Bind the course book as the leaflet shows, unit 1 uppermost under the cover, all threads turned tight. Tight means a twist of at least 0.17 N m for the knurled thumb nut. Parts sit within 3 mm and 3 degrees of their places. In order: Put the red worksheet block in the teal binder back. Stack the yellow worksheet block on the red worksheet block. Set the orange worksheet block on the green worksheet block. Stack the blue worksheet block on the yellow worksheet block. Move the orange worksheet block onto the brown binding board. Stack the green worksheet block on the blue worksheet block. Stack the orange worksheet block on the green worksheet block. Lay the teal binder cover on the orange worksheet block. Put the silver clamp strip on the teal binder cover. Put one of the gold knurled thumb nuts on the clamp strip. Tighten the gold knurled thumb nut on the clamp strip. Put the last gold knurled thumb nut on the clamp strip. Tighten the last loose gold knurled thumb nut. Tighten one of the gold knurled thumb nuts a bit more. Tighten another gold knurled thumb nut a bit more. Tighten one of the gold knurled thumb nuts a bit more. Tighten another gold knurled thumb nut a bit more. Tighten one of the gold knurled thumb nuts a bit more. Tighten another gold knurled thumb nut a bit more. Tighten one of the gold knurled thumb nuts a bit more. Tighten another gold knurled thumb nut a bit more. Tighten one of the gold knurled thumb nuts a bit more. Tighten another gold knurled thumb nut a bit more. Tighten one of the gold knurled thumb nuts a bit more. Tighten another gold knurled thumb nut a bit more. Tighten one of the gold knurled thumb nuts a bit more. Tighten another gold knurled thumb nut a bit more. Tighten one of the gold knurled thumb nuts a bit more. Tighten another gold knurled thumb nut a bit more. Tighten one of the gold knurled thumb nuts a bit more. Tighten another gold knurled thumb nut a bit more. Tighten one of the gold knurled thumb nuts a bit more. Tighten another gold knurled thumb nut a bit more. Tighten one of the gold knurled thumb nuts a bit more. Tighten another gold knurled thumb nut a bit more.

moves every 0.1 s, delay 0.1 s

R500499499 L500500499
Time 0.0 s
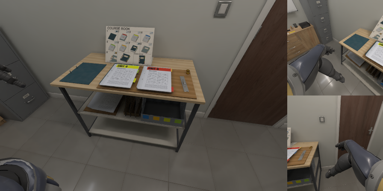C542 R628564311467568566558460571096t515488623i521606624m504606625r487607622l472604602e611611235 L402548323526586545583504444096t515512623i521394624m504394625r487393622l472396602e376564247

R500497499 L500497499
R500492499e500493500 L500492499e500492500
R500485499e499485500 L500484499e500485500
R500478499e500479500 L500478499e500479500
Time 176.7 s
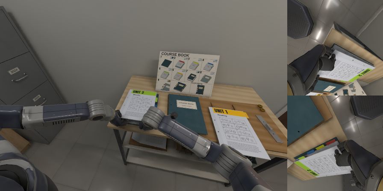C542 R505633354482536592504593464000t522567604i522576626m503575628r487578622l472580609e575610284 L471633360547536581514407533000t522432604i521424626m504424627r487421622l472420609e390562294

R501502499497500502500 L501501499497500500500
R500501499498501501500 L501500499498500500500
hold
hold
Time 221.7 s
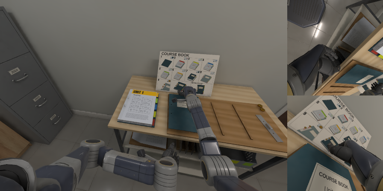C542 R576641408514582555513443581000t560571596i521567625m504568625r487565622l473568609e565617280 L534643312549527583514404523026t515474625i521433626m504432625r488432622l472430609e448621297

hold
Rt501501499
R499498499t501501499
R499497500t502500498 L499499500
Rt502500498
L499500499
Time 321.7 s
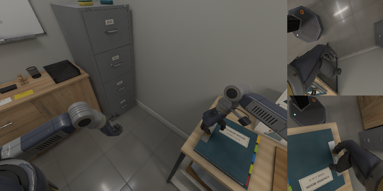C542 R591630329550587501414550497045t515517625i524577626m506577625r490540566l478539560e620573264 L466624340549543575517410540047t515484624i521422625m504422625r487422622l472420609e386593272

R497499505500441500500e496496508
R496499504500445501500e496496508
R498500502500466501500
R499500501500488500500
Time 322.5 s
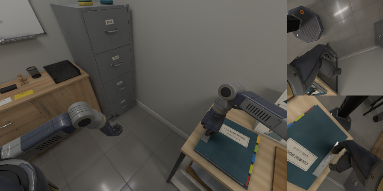C542 R589631333531587539446550432045t515517625i524577626m506577625r490540566l478539560e618572267 L467625340549543575517410540047t515484624i521422625m504422625r487422622l472420609e386593272

R502508497501525500500
R504504495501547500500e502506495
R505504494500557500500e503503494
R504503494500560500500i501505501e504505491
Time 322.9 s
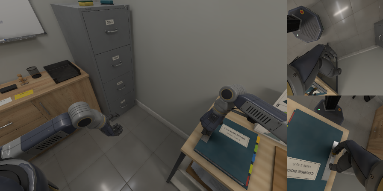C542 R590633331547587516418550472042t515517625i523573625m507575625r490540566l478539560e620574266 L467625340550543575517410540047t515484624i521422625m504422625r487422622l472420609e386593273

R503503493500560499500e504505491
R501503492500560499500i501506500e504506490
R500503491500560499500i501507500m499502501e504505490
R498504492500560500500i501507500e504504490
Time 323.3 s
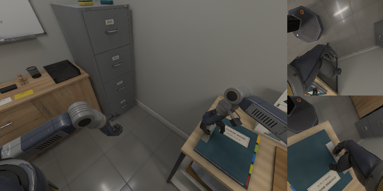C542 R590633327542587473427550547043t515517625i523574625m506576625r490540566l478539560e621575261 L467625340549543575517410540047t515484624i521422625m504422625r487422622l472420609e386593273

R496504493500559500500i501507501e504503490
R495503494499559499500m500503502e503503492
R494503495499560499500i502508501e501503496
R494504497499560500500e500506497
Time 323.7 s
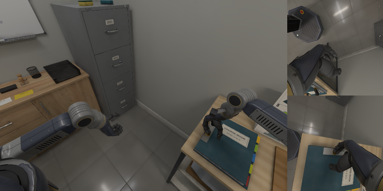C542 R586633325506587451491549587043t515517625i523575625m506576625r490540566l478539560e623576258 L467625340549543575517410540047t515484624i521422625m504422625r487422622l472420609e386593273

R494504499499559500500i502508501e499505500
R494504500499559500500m500503501e498506502
R494504501499560500500e497509503
R495505503499560501500e495509507
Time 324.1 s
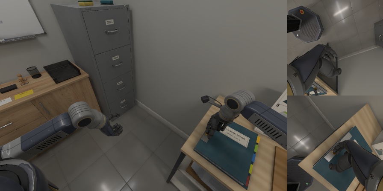C542 R582632326470587462554549569043t515517625i524575625m506576626r490540566l478539560e622578258 L467625340550543575517410540047t515484624i521422625m504422625r487422622l472420609e386593273

R496505504498559501500i501509501e494509509
R497504504498559501500e492511511
R499505505499560501500e491513511
R501505505499560501500e491514510
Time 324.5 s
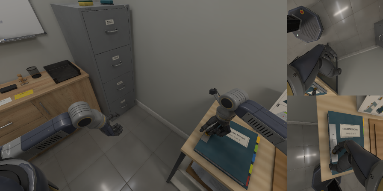C542 R580632330451587506587549493043t515517625i524575625m506576625r490540566l478539560e620582262 L467624340549543575517410540047t515484624i521422625m504422625r487422622l472420609e386593273

R502505505499560501500i501510501m500503501e490515510
R503504504499556501500e490514509
R502499502500535501500i501511501
R500494499500509501500
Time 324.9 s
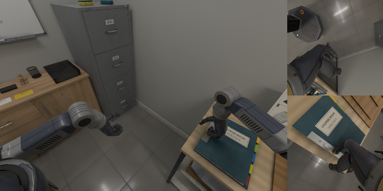C542 R582632334466587536561550438044t515517625i524575626m506577626r490540566l478539560e617586265 L467625340550543575517410540047t515484624i521422625m504422625r487422622l472420609e386593273

R499494496500478501500i501510500m499501500
R498497494500453501500i501505499m500498499e508488493
R498498493500443500500i500495499e510486490
R498499492500442500500i499492499e508488491
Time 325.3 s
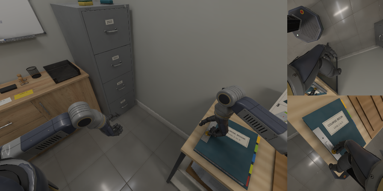C542 R580630331452587513584550477049t515517625i525584626m506577626r490540566l478539560e619582263 L466624340549543575517410540047t515484624i521422625m504422625r487422622l472420609e386593273

R499500492500441500500i499492500e507490491
R501500492500441500500e506491492
R503499492500441500500e505492493
R504499493500441500500e504493494
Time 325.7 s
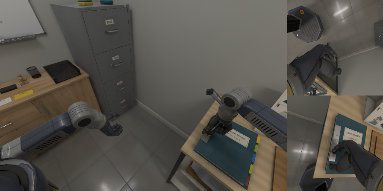C542 R581631326459587471570550550045t515517625i524576626m506577625r490540566l478539560e621578259 L467624340549543575517410540047t515484624i521422625m504422625r487422622l472420609e386593272

R505499495500441500500e503494496
R505499496500441500500e502495498
R507500497501442500500e501496500
R507500498501442500500e500496502
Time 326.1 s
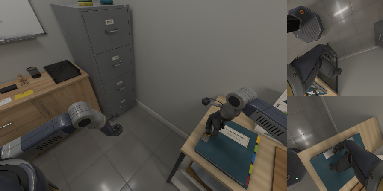C542 R584631324492586450515550585045t515517625i524576626m506577625r490540566l478539560e622576258 L467625340549543575517410540047t515484624i521422625m504422625r487422622l472420609e386593272

R507499500500441500500e498499505
R506499502500441500500e497499507
R505500503500441500500e496497510
R505500504500441500500e496497510
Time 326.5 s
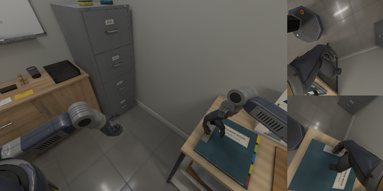C542 R589631326537586466436550559045t515517625i524576626m506577625r490540566l478539560e621575260 L467625340549543575517410540047t515484624i521422625m504422625r487422622l472420609e386593272

R504499505500441500500e496498509
R502499506501441500500e495497511
R500499506500441500500e495498510
R499500506500441500500e495495511
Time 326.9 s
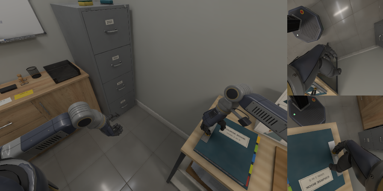C542 R591631329550586502414550497045t515517625i524576626m506577625r490540566l478539560e620574263 L467625340549543575517410540047t515484624i521422625m504422625r487422622l472420609e386593272

R497500505500441500500e496494509
R497499505500445500500e497497506
R498499502500466500500e498498504
hold
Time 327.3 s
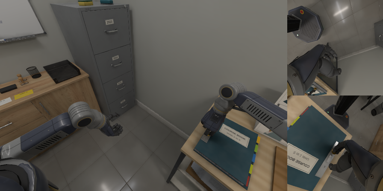C542 R589630333532587539445550433045t515517625i524576626m506577625r490540566l478539560e619572267 L467624340549543575517410540047t515484624i521422625m504422625r487422622l472420609e386593272

hold
R500500500500500500500
hold
hold
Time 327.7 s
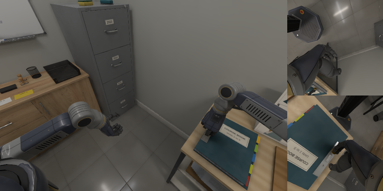C542 R589630333531587539446550432045t515517625i524576626m506577625r490540566l478539560e619572267 L467624340549543575517410540047t515484624i521422625m504422625r487422622l472420609e386593272

R499505499
R500510498500504500500
R502508496500524500500
R504504495501546500500e502508494
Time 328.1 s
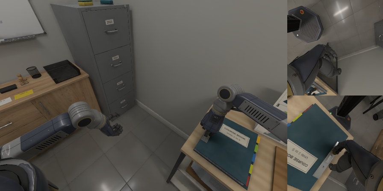C542 R589633333534587537441550436043t515517625i524574625m506576625r490540566l478539560e619573267 L467624340549543575517410540047t515484624i521422625m504422625r487422622l472420609e386593273

R504503494500557500500i500504501e503505493
R504503493500560500500e504505491
R503503493500560500500i501506500e504507490
R501503492500560499500m500502501e504505490
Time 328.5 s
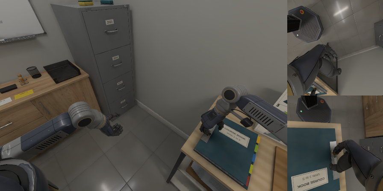C542 R590633329549587499413549501042t515517625i523573625m506575625r490540566l478539560e620575264 L467625340550543575517410540047t515484624i521422625m504422625r487422622l472420609e386593273

R499503492500560499500i501507500e504504490
R498503492500560500500i501507501e504504490
R497503493500560500500m500503502e504503490
R495504494499559499500i501507501e502505493
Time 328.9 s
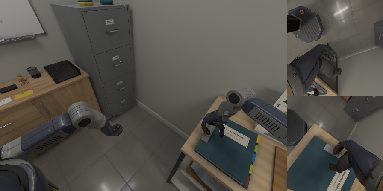C542 R589633325530587461446549568043t515517625i523575625m506576625r490540566l478539560e622577260 L467625340549543575517410540047t515484624i521422625m504422625r487422622l472420609e386593273

R494504496499559500500e501505495
R494504497499560500500i501507501e500505497
R494504498498560500500e499506500
R494504499498559500500i502508501e498507502
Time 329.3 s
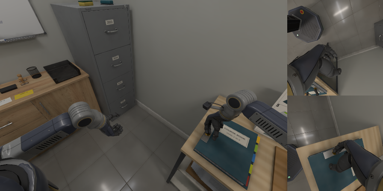C542 R584633325489587452519549585043t515517625i523575625m506576625r490540566l478539560e622578257 L467625340550543575517410540047t515484624i521422625m504422625r487422622l472420609e386593273

R494505501498559500500e496508505
R495505502499560501500m499502501e495510505
R496505503499560501500e493511508
R497505504498560501500i501509501e492512510
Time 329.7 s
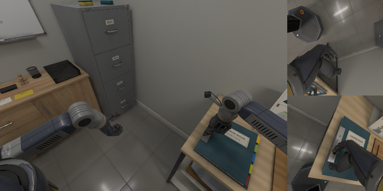C542 R581633328453587484581549531043t515517625i524575625m506576625r490540566l478539560e621582259 L467625340550543575517410540047t515484624i521422625m504422625r487422622l472420609e386593273

R499505505498560501500m499503501e491514511
R500505505499559501500e490515511
R502505505499559501500i501511501e489516510
R502504504499556502500m500503501e489515509
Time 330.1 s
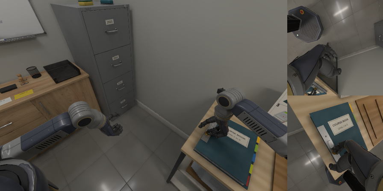C542 R581632332455587521580549465043t515517625i524574625m506576625r490540566l478539560e618585263 L467624340549543575517410540047t515484624i521422625m504422625r487422622l472420609e386593273

R501499502500535502500i501511500
R500493500500509501500i501511500
R499490497500479501500e508482498
R497490494500455500500i500502500m500498499e513472494
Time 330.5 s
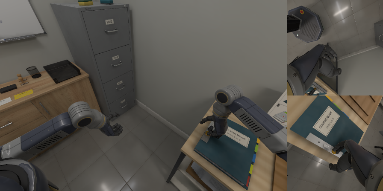C542 R581630333461587532567550445050t515517625i525585626m506579626r490540566l478539560e616585264 L467624340549543575517410540047t515484624i521422625m504422625r487422622l472420609e386593272

R498494492500444500500i499494500e512478490
R498497492500442500500i499492500e508487491
R500499492500442500500e506491492
R501500493500442500500i500497500e506492491
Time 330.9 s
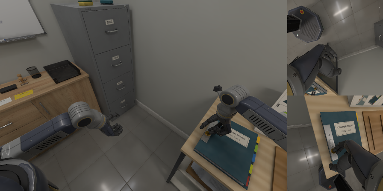C542 R580629328451587492586550514045t515517625i524578626m506577625r490540566l478539560e621578261 L467624340549543575517410540047t515484624i521422625m504422625r487422622l472420609e386593273

R503500493500443500500e505493492
R503499493500443500500e504494494
R505499494500442500500e502501495
R506499496501442500500e501504496
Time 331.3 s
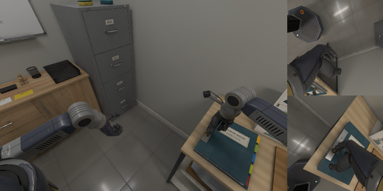C542 R582629325474586457544550574045t515517625i524577626m506577625r490540566l478539560e622576258 L466624340549543575517410540047t515484624i521422625m504422625r487422622l472420609e386593273

R506500497501442500500e500500500
R506500498500446500500e500497502
R504500499500466500500
hold
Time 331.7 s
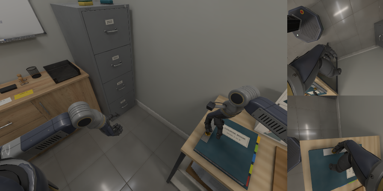C542 R586629324509587451484550585045t515517625i524577626m506577625r490540566l478539560e622576258 L466624340549543575517410540047t515484624i521422625m504422625r487422622l472420609e386593273

hold
R500499498
R500499499501500500500t500504500i500495500m501496500
R500498502507499502500t500505500i500494500m501495500
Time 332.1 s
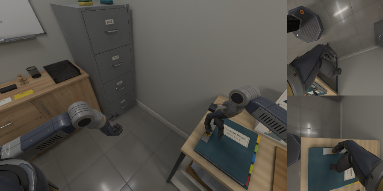C542 R586629324510587451483550585045t515517625i524577626m506577625r490540566l478539560e622576258 L467624340549543575517410540047t515484624i521422625m504422625r487422622l472420609e386593273

R500497505516497505500t500501500i500498500m500498500
R501497508525495508500t500508498i500496499m500497499r500500499l501500499
R501497511532494511500t500501500i500499500m500499500r501500500l501500500e502535451
R501497512535494512500t500505499i500496499m500497499r500500499l500500499e493545446
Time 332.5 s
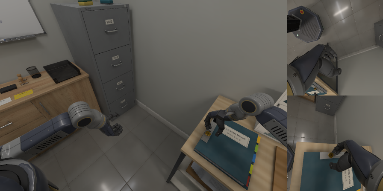C542 R586628328503597478474522594033t515523624i524571625m506572625r490540566l479539559e624582248 L467624340550543575517410540047t515484624i521422625m504422625r487422622l472420609e386593272

R501497513536494512500t500498500i500501500m500499500r500500501l500501500e482552448
R501497513536494512500t500499500i500501500e471555455
R501498513535494511500l500500501e463554465
R502499511529495509500e463544479
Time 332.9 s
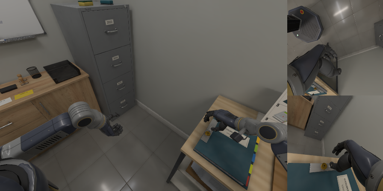C542 R586627336485594530466466588033t515523624i524571625m506571625r490540566l479539559e617603226 L467624340550543575517410540047t515484624i521422625m504422625r487422622l472420609e386593273

R502500508521497506500e470532490
R501501504511499503500r500500499
hold
hold
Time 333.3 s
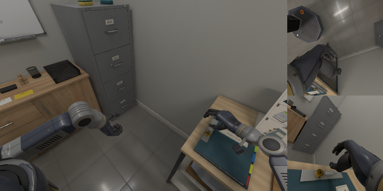C542 R586626340477582553467442575033t515523624i524571625m506571625r490540566l478539560e605618220 L467624340549543575517410540047t515484624i521422625m504422625r487422622l472420609e386593273

hold
R499499499
hold
B498496499
B494490497
B490482494
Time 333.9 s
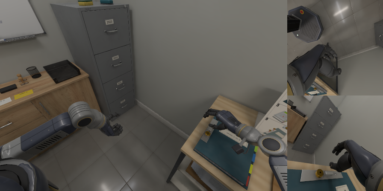C542 R586626340477582552467443575033t515522624i524571625m506571625r490540566l478539560e606618219 L467625340550543575517410540047t515484624i521422625m504422625r487422622l472420609e387593272

B486474492
B483467490
B479462489
B476457487
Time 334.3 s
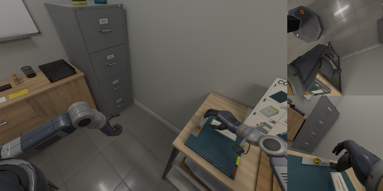C542 R586626340477582552467443575033t515522624i524571625m506571625r490540566l478539560e607618218 L467624340550543575517410540047t515484624i521422625m504422625r487422622l472420609e388593271

B473452485
B471447483
B469444482
B468441482
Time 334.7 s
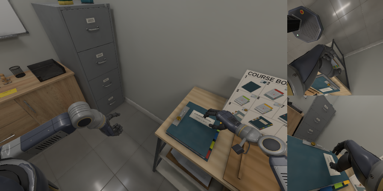C542 R586626340477582552467443575033t515522624i524571625m506571625r490540566l478539560e608618217 L467624340550543575517410540047t515484624i521422625m504422625r487422622l472420609e389593271

B466440482
B466439481
B466439481
B467440482
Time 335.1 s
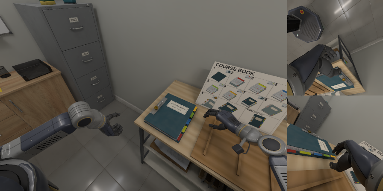C542 R586626340477582552467443575033t515522624i524571625m506571625r490540566l478539560e608618217 L467624340549543575517410540047t515484624i521422625m504422625r487422622l472420609e389593271

B468443482
B470446483
B472449484
B474453486
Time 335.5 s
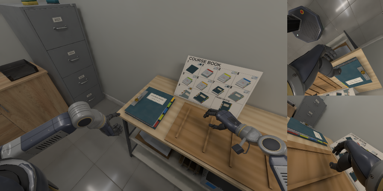C542 R586626340477582553467443575033t515522624i524571625m506571625r490540566l478539560e604618221 L466624340549543575517410540047t515484624i521422625m504422625r487422622l472420609e385593273

B477459487
B481465489
B484471491
B488478493
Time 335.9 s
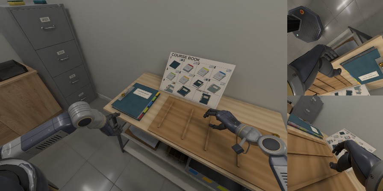C541 R586626341477582553467443575033t515522624i524571625m506571625r490540566l478539560e605618220 L466624340549543576517410540047t515484624i521422625m504422625r487422622l472420609e387593273

B492485495
B496492498
hold
hold
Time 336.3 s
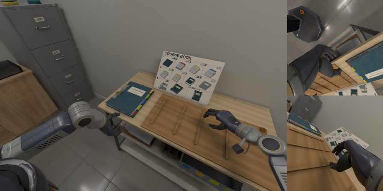C541 R586626341477582553467443575033t515522624i524571625m506571625r490540566l478539560e604618221 L466624340549543576517410540047t515484624i521422625m504422625r487422622l472420609e385593273

hold
hold
hold
hold
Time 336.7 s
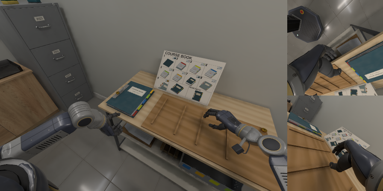C542 R586626340477582552467443575033t515522624i524571625m506571625r490540566l478539560e605618220 L467624340549543575517410540047t515484624i521422625m504422625r487422622l472420609e386593273

hold
R501499499500501500500
R511500499497504500500
R524501499494509500500
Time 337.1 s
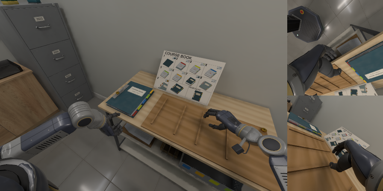C542 R587626340478582552468443576033t515522624i524571625m506571625r490540566l478539560e605617220 L467624340549543575517410540047t515484624i521422625m504422625r487422622l472420609e386593273

R539502500490514501500
R550502500488519501500e520478501
R554502500487521501500e522475503
R555502500486521501500
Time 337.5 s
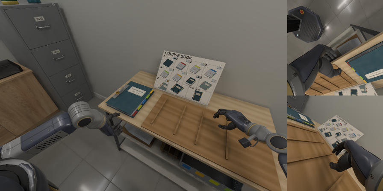C542 R606628340488590543488456589033t515522624i524571625m506571625r490540566l478539560e613609220 L467624340549543575517410540047t515484624i521422625m504422625r487422622l472420609e386593273

R555502500486521501500
R555503500486521500500
R555503500486520500500e516474520
R555503501486521500500e515471524
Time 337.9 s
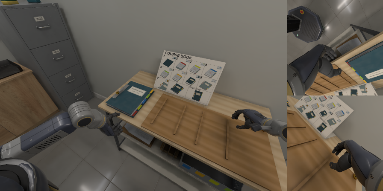C542 R630630340497597525518476595033t515522624i524571625m506571625r490540566l478539560e620598227 L466624340549543575517410540047t515484624i521422625m504422625r487422622l472420609e386593273

R555503501486521500500e512473528
R554504500487520500500e509475531
R548505500490515500500
R541507500493510500500
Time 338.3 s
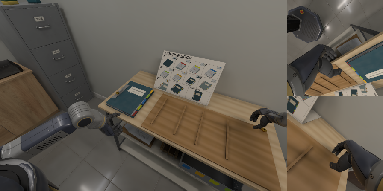C542 R655632339500600505546496589033t515522624i524571625m506571625r490540566l478539560e624588239 L466624340549543575517410540047t515484624i521422625m504422625r487422622l472420609e386593273

R534510499496505500500
R528511498
R521508499
R514506499
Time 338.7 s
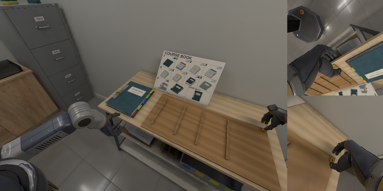C542 R668636339499600500552501585033t515522624i524571625m506571625r490540566l478539560e623587245 L466624340549543575517410540047t515484624i521422625m504422625r487422622l472420609e386593272

R507503499
hold
hold
hold
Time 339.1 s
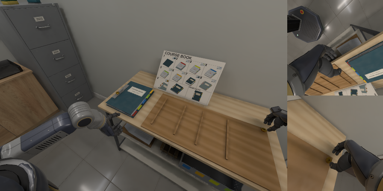C542 R672638339500600500552500586033t515522624i524571625m506571625r490540566l478539560e623587247 L466624340549543575517410540047t515484624i521422625m504422625r487422622l472420609e386593272

hold
hold
hold
R498498500
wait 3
R497503498
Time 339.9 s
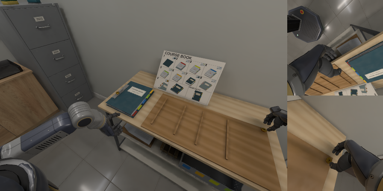C542 R672637339500600500552500586033t515522624i524571625m506571625r490540566l478539560e623587247 L466624340549543575517410540047t515484624i521422625m504422625r487422622l472420609e386593273

R494507498
R494510498
R495511498
R497510499
